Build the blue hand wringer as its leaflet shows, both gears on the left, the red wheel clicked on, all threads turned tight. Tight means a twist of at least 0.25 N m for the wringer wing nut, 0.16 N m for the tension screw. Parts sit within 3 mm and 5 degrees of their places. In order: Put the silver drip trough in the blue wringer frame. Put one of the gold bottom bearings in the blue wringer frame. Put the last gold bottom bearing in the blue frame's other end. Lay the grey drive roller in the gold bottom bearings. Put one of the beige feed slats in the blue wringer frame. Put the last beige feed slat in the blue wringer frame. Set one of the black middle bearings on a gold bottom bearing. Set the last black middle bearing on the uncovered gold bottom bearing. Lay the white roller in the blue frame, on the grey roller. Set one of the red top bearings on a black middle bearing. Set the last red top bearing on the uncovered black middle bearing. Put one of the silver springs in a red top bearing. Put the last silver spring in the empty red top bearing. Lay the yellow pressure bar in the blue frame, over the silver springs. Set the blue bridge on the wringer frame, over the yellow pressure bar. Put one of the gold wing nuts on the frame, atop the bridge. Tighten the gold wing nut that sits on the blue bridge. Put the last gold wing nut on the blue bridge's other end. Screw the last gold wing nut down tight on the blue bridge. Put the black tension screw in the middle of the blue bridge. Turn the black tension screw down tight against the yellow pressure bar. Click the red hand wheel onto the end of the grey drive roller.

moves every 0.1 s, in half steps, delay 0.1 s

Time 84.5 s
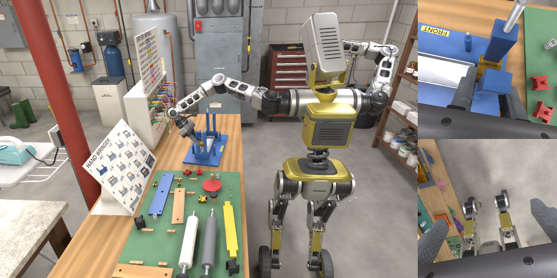C530 R650621602500600500600500491110e712578568 L482682547561578486477501403029e511608572

L500542500
L500530500
L499520502500500500510
L500510500500500500508
L500502500
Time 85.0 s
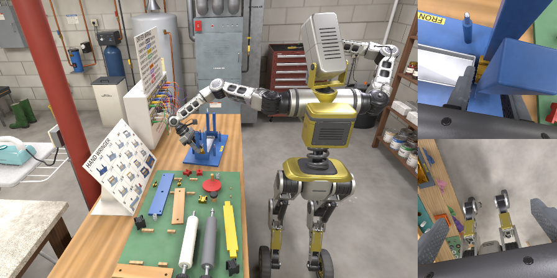C530 R650621602500600500600500491110e712578568 L482691547561578487477501403039e509612571

L500484500
L500464500
L502444501
L500428500
L500420500
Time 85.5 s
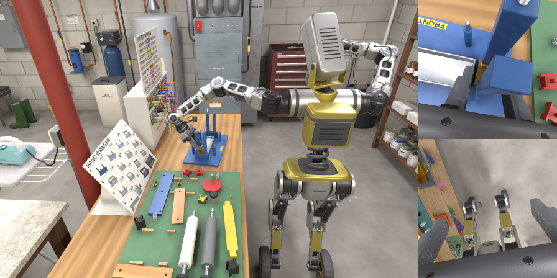C530 R650621602500600500600500491110e712578568 L482684547560579487477501403037e511609573

L501418498e514458507
L503418499e515458506
L501418498e514460503
L503418490
L510420476500498500500
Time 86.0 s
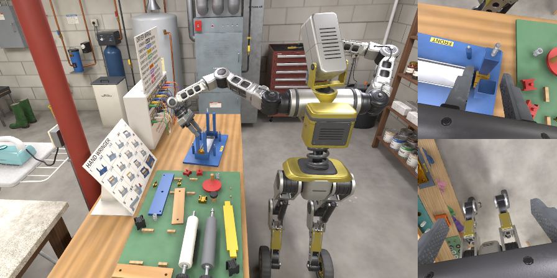C530 R650621602500600500600500491110e712578568 L482662547560579487477501403037e515598575

L522438446500496500500e507460490
L529466418500496500510e498458478
L530514412498494499500e485482476
L526556425498494499500
L518584453498496499500
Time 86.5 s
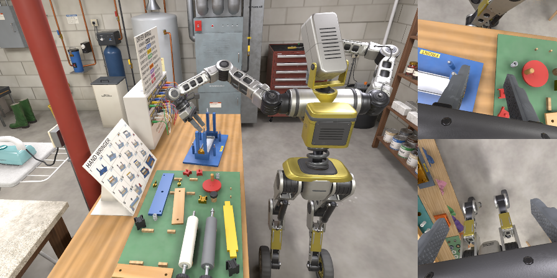C530 R650620602500600500600500491110e712577568 L488651531560579489481501402047e516589572

L509592475498496499500
L503576490499496502500
L499554497
L500526500
L500508500500500500500
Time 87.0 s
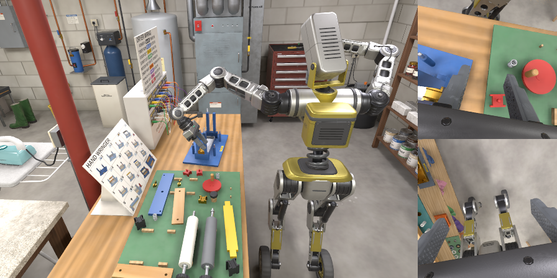C530 R650621602500600500600500491110e712577568 L490671524561579491485500401047e510597568

hold
hold
B499500500
B492500500
B481500500
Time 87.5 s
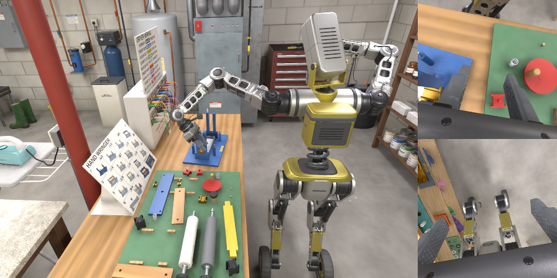C530 R650621602500600500600500491110e712577567 L490672524561579491485500401047e509597567

B468500500
B456500499
B446500499
B440500499
B437500499
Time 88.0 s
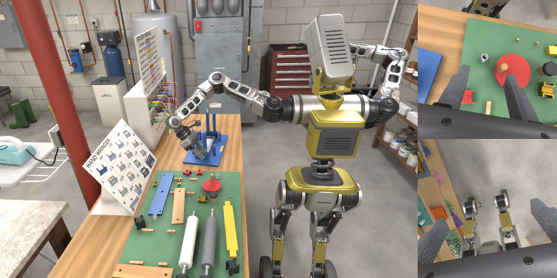C530 R648621581500600500600500490110e711578549 L488672503561579491485500401047e508597549

B438500499
B441500500
B448500500
B457500499
B468500499
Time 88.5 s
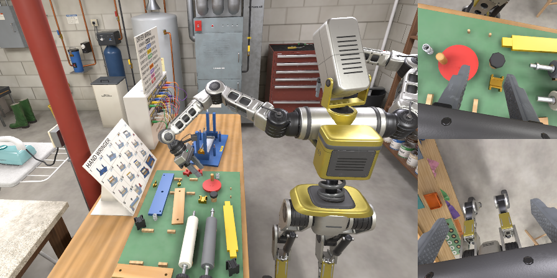C530 R645620549500600500600500490110e708577517 L485672471561579491485501401047e505597517

B481500500
hold
hold
hold
hold
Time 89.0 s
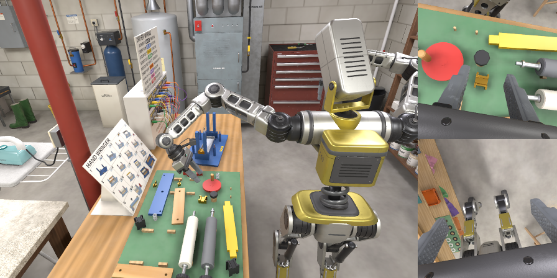C530 R645621543500600500600500490110e707577507 L484672465561579491484500401047e504597509

hold
hold
hold
L500516500
L500534500
L499554497
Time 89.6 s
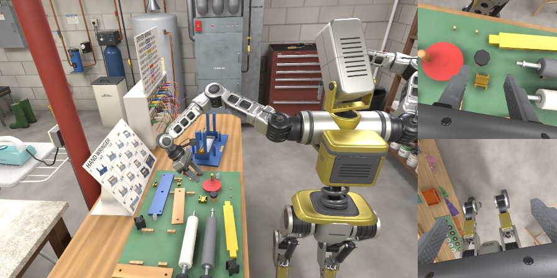C530 R645621542500600500600500490110e707577507 L485673465561579491484500401047e504597508

L499568497
L499574497
L501570498
L501556498
L500538500
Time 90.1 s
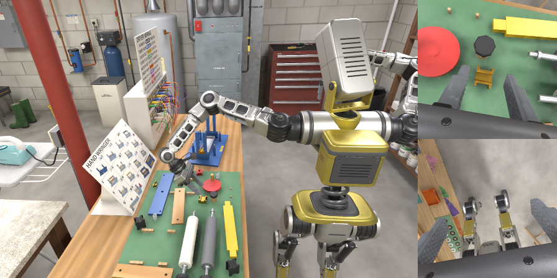C530 R645621542500600500600500490110e707577507 L485692465561579491485500401047e498606503

L498520499
L500506500
hold
hold
hold
hold
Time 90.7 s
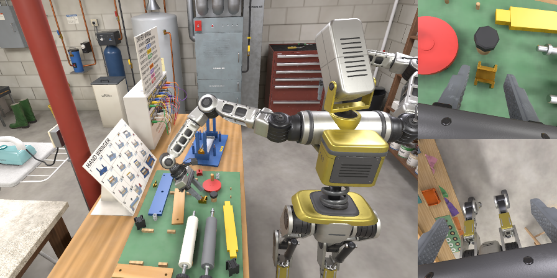C530 R645621542500600500600500490110e707577507 L484696464561579491484500401047e497607502

L499500502
hold
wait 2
L500518500498498499500
L500536500
L498538499
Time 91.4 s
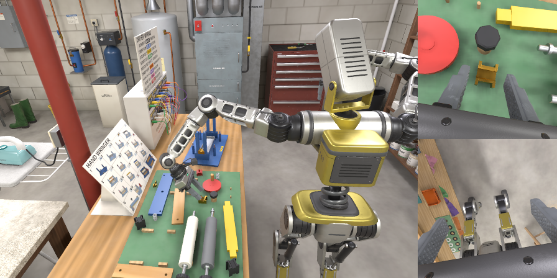C530 R645621542500600500600500490110e707577507 L484698465561579491485500401047e496609500

L500528500
L500516500
hold
hold
hold
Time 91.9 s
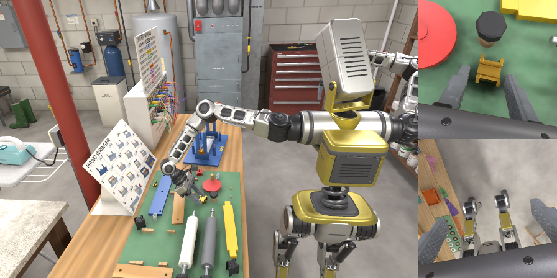C530 R645621542500600500600500490110e707577507 L484703465561579491485500401047e495611498

L500500500500500500470
L500500500
hold
hold
L500492500
L500478500500504500500e503486506
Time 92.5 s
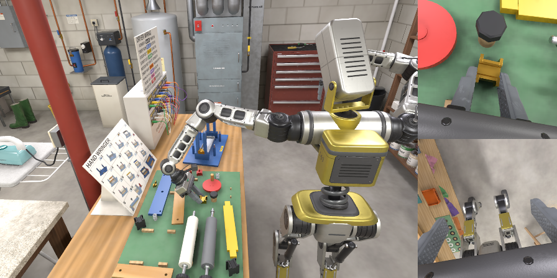C530 R645621542500600500600500490110e707577507 L484703465561579491485500401029e495611498

L502464505500510500500
L504450513500520500500
L504444527500530500500
L506444537500534500500
L506446544499536497500
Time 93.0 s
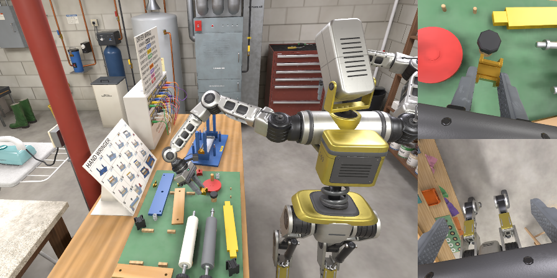C530 R645621542500600500600500490110e707577507 L485690470557579479465500406029e503602510

L507450547499538497500
L506454548500538500500
L506458548500538500500
L505460550500538500500e555468533
L505460550498536499500
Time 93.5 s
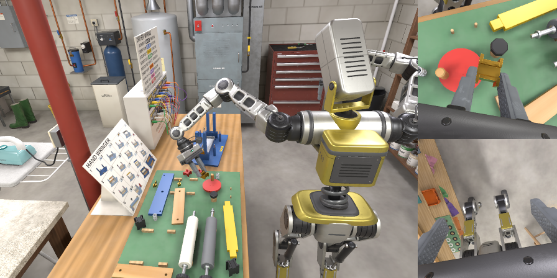C530 R645621542500600500600500490110e707577507 L487678483546579460434500424029e519594522

L506460548498536499500
L504462547501538498500
L504462547501538498500
L504462549500536500500
L504462549500536500500e553476512
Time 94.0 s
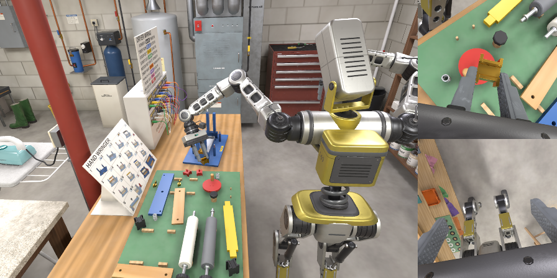C530 R645621542500600500600500490110e707577507 L488669495532579447414500449029e531589527

L503464547500538500500e548476507
L503464547500538500500e548480507
L504464549500538500500e546484506
L503466551500538500500e546484504
L503470551500536500500e542486502
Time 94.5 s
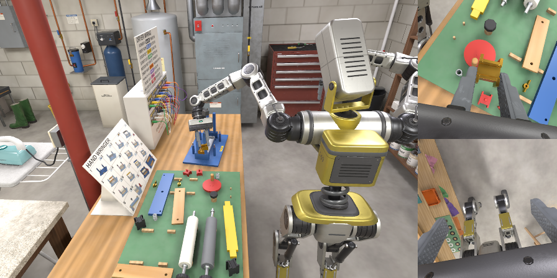C530 R645621542500600500600500490110e707577507 L489659508511579439402500482029e545583530

L503470551500536500500e540488501
L502472553500538500500e538490500
L503472554500538500500e537490499
L505474555498538499500e535492498
L504476556500538500500e530492498
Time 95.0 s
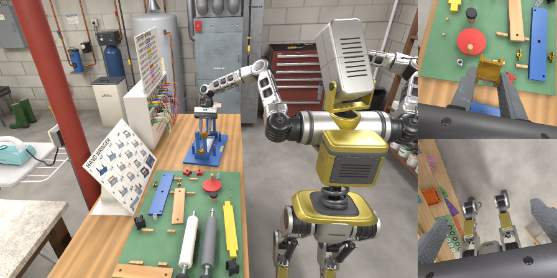C530 R645621542500600500600500490110e707578507 L490651522489579439401500517029e556580530

L503478558500536500500e529494497
L503480558500536500500e526494498
L503482558500538500500e524496497
L504484561500538500500e522496498
L506486562500538500500e520498497
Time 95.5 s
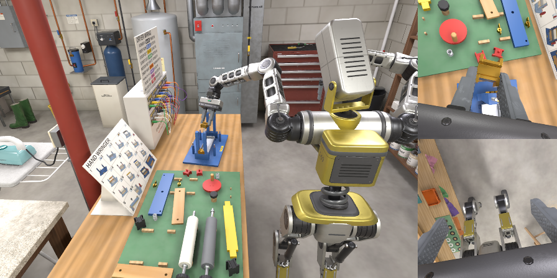C530 R645621542500600500600500490110e707578507 L491645540467579448415500553029e565578529

L505486564500538500500e517498498
L507488565500536500500e516502499
L507490565500536500500e513502500
L506494566500538500500e509502500
L506494566502538501500e509502500
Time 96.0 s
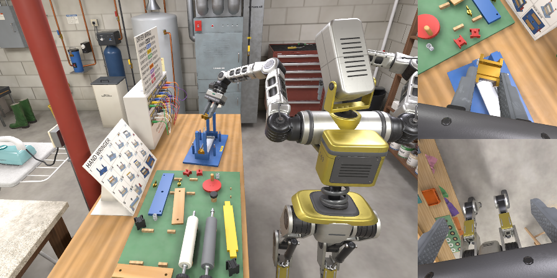C530 R645621542500600500600500490110e707577507 L493643555453579460436500577029e568578529

L507496569502538501500
L509498570500538500500e511518508
L509498570500538500500e509518509
L509498570499538502500e502512505
L511500574500536500500e499516506
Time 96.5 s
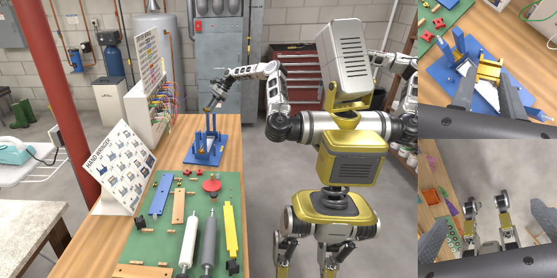C530 R645621542500600500600500490110e707578507 L495642576441578482471500596029e570582530

L510502575502536501500e499522511
L510502575502538501500e497520510
L512506576500538500500e492526511
L512512576500538500500e486530513
L510522571500536500500
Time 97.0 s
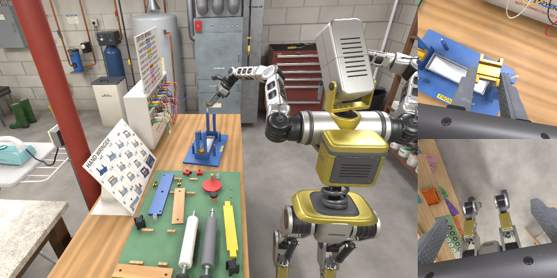C530 R645621542500600500600500490110e707578507 L498643595438579501501500600029e569587533

L511532557500532500500
L507540538500524500500e497528510
L502542517502512501500e507526508
L500540504502504501500
L500536500
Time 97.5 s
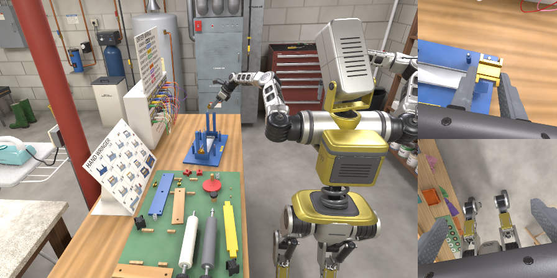C530 R645621542500600500600500490110e707577507 L499654606439578514523500597029e567596536

L501526498
L500512500
hold
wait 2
L501500498
L499506497501500498500
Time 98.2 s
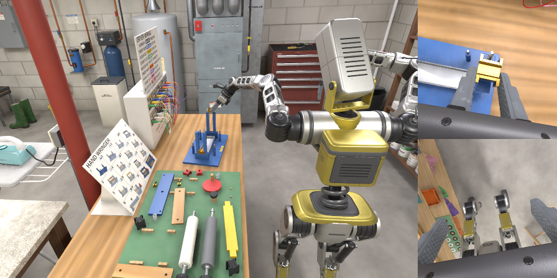C530 R645621542500600500600500490110e707577507 L499658606439578514523500597029e567598536

L498510499
L498510499
L500512500
L500510500
L500510500
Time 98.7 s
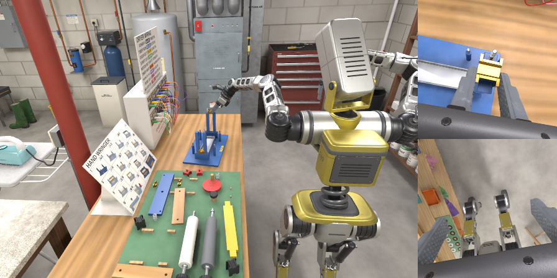C530 R645621542500600500600500490110e707577507 L499660605440579514523499597029e567599536

hold
L500502500
hold
hold
L500518500
L500536500
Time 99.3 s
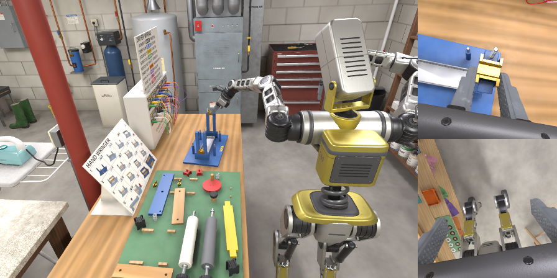C530 R645621542500600500600500490110e707577507 L499662605440579514523499597029e566600537

L500550500
L500556500
L500560500
L500560500499498502500
L500558500
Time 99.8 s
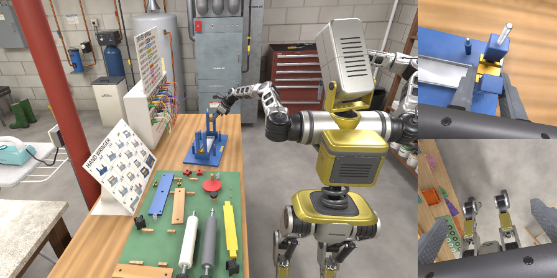C530 R645621542500600500600500490110e707577507 L499675605440579514523500597029e566608538

L500556500
L500550500
L500542500
L500530500
L500522500500500500510
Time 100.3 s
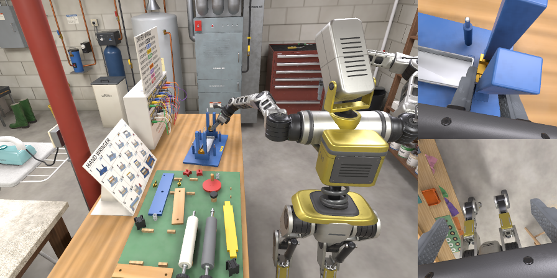C530 R645621542500600500600500490110e707577507 L499689605439578513522500598029e563620538

L500512500500500500508
hold
hold
L502496501
L502482501
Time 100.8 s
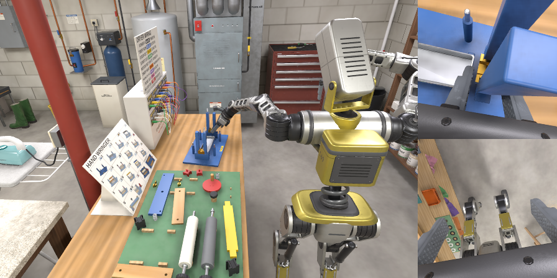C530 R645621542500600500600500490110e707577507 L499692605439578513522500598037e562622538

L502464501
L500442500
Re501500498 L500428500e513440500
L500420500
L500418500500500500500
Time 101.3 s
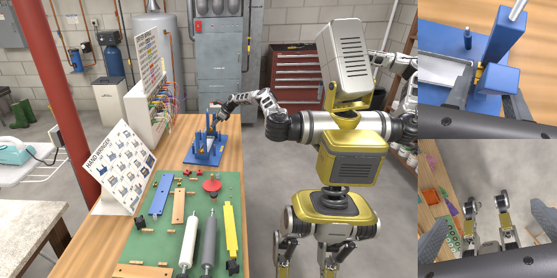C530 R645621542500600500600500490110e707577507 L499681606439578514522500598037e564613538

L498416499
L500418496500498500500
L501420485501494498500
L499424468499490497500
L497444433498484495500
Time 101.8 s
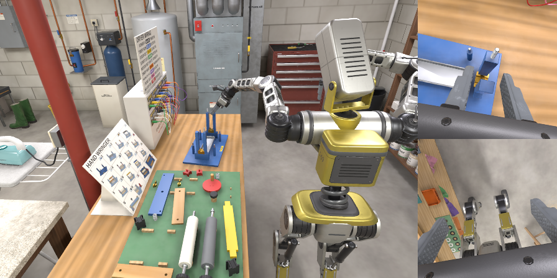C530 R645621542500600500600500490110e707577507 L499659604440579513520499598037e568598536

L496468403497480492525e535430471
L496486387498476490500e535434468
L498496384498474490500e529446470
L499502382498474490500e525452470
L499504382499474488500
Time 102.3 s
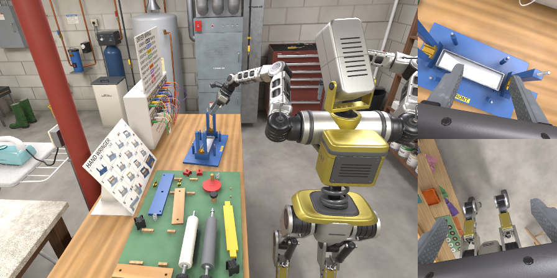C530 R645621542500600500600500490110e707577507 L498650579444583502502499600062e576581529

L496502383501472489500
L496502383501472489500
L498502384501472489500
L499502385501470489500e492462471
L499504386501470489500e484462471
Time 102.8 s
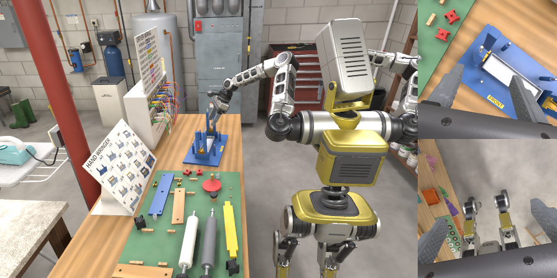C530 R645621542500600500600500490110e707577507 L497650548454588490477499597062e579570521

L499506386504470488500
L499510386504470488500
L499512386503470490500
L499516386505472491500
L498518388506472489500e445466471
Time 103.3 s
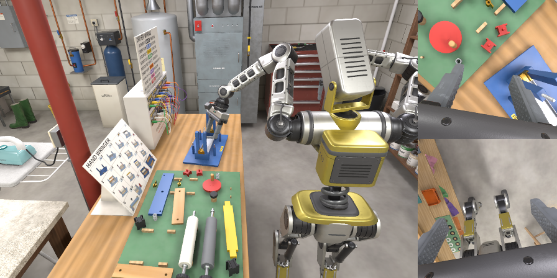C530 R645621542500600500600500490110e707577507 L497652517467593482451499587062e573560514

L498522388506470489500e435468468
L498526391506470492500e427472466
L499530394506470492500
L498532393506470492500
L498534393508470493500
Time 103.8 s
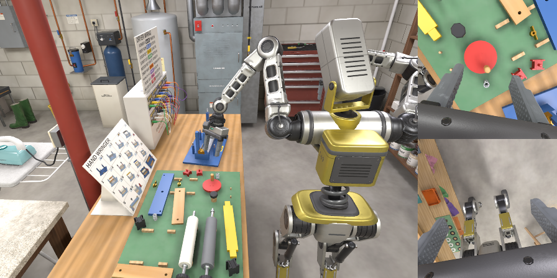C530 R645621542500600500600500490110e707577507 L497660484482597481427500568062e549551501

L498536395508472493500
L497538397507472495500
L497540399507472495500
L498536409507476495500e425514420
L497532419506480497500e439526457
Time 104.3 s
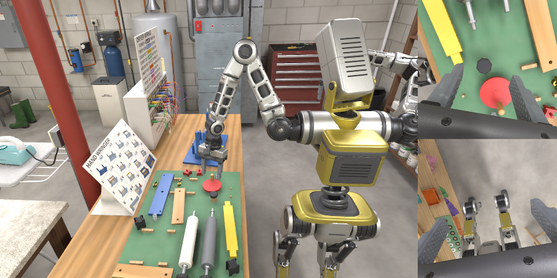C530 R645621542500600500600500490110e707577507 L496669459492599486413500549062e528550483

L496530421505480498500e438540488
L494534411507476499500e427554493
L493538401508476497500e415572489
L493540397508476497500e413588486
L495538398507476499500e416604483
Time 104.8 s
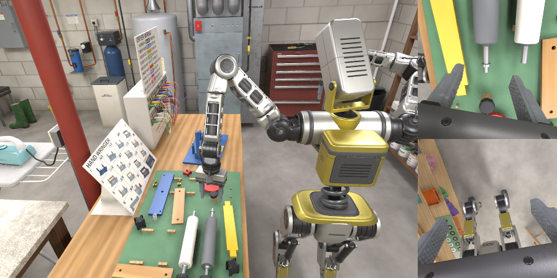C530 R645621542500600500600500490110e707577507 L496679435498600493404500529062e508563476

L495538402507478499500e423618480
L494534411507480499500e435626482
L497528433505486498500e456610486
L500518457503490499500e475580491
L501508480
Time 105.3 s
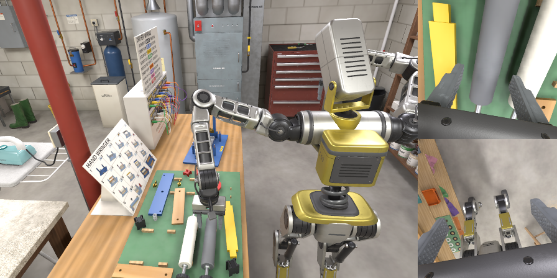C530 R645621542500600500600500490110e707577507 L494688411500600499401500511062e490593471

hold
hold
L496516500502500501500
L494534499e493534496
L496544498e492546498
